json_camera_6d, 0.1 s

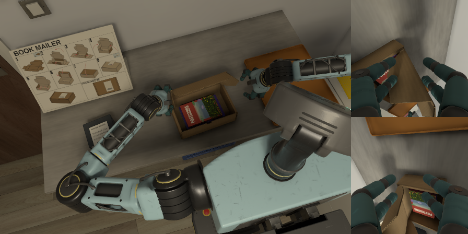R 283 -121 1093, -21 7 98, 20 98 -3, 44, tips 18 -30 131, 19 30 131, -19 30 131, -19 -30 131. L -35 -67 1078, 26 -17 95, -4 -99 -16, 44, tips 18 30 131, 19 -30 131, -19 -30 131, -19 31 131. Base. Camera 1977, -9 -43 -90
{"right": {"position": [0.283, -0.121, 1.093], "rotation": [0.958, -0.192, 0.215, 0.202, 0.979, -0.026], "gripper": 0.044, "thumb": [0.018, -0.030, 0.131], "index": [0.019, 0.030, 0.131], "middle": [-0.019, 0.030, 0.131], "ring": [-0.019, -0.030, 0.131]}, "left": {"position": [-0.035, -0.067, 1.078], "rotation": [-0.964, -0.003, 0.267, -0.042, -0.986, -0.160], "gripper": 0.044, "thumb": [0.018, 0.030, 0.131], "index": [0.019, -0.030, 0.131], "middle": [-0.019, -0.030, 0.131], "ring": [-0.019, 0.031, 0.131]}, "base": [0.000, 0.000, 0.000]}

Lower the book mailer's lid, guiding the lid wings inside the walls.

{"right": {"position": [0.269, -0.166, 1.095], "rotation": [0.882, -0.379, 0.279, 0.357, 0.925, 0.130], "gripper": 0.045, "thumb": [0.018, -0.030, 0.131], "index": [0.019, 0.031, 0.131], "middle": [-0.019, 0.031, 0.131], "ring": [-0.019, -0.031, 0.131]}, "left": {"position": [-0.035, -0.067, 1.079], "rotation": [-0.964, -0.003, 0.266, -0.042, -0.986, -0.161], "gripper": 0.044, "thumb": [0.019, 0.030, 0.131], "index": [0.019, -0.031, 0.131], "middle": [-0.019, -0.029, 0.131], "ring": [-0.019, 0.030, 0.132]}, "base": [0.000, 0.000, 0.000]}
